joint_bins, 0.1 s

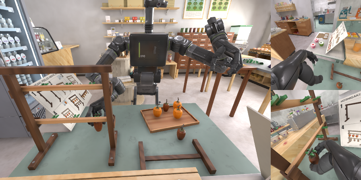R joints 46 33 -57 95 -12 -80 148, 631 -227 121, 81 21 -54, 25 -97 1, 36, tips 15 20 125, 24 70 126, 6 71 125, -10 43 56, -22 42 51. L joints 60 51 -24 117 44 -103 86, 521 304 342, 36 -35 -86, -71 -71 0, 51, tips 15 -14 125, 24 -80 125, 6 -80 126, -10 -40 66, -21 -39 59. Torso joints 265. Base. Camera 1063 -20 491, -90 -7 -43, -8 100 -1

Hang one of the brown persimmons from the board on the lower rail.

128 129 128 129 129 128 128 111 128 126 128 128 130 128 128 130 128 128 128 128 128 128 128 128 128 128 128 128 128 128 137 128 128 128 128 128 128 128 128 128 128 128 128 128 128 128 128 128 128 128
